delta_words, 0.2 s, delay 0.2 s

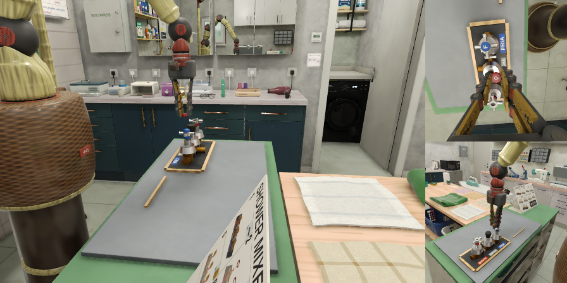R -108 227 1002, 0 100 -1, -98 1 19, 20. Base. Camera 1307, -1 33 94, 100 2 0

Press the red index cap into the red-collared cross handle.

R right 14 up 2 away 53 ccw 14 close 6 B500500500
